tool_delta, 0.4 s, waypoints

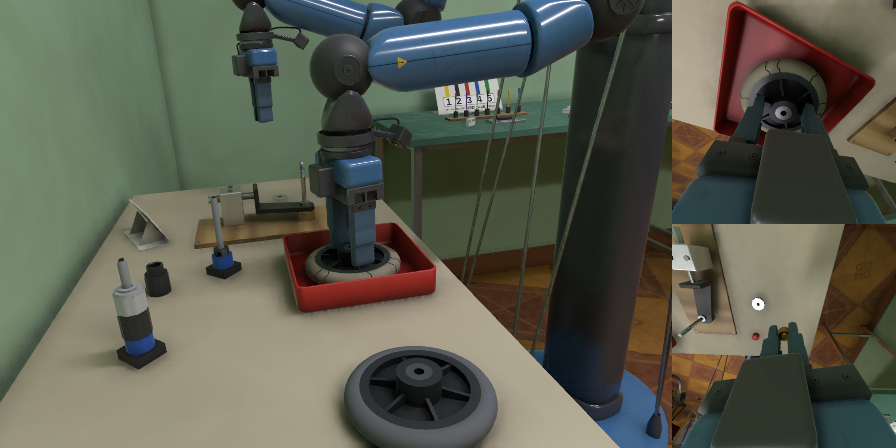R -150 135 993, 0 100 0, -42 0 91, 15. L 6 257 601, 0 100 0, -42 0 91, 54. Base. Camera 298, -2 35 94, 100 6 0

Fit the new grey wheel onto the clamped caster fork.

R500500500500500500486 L501494433500500500500 B500500500
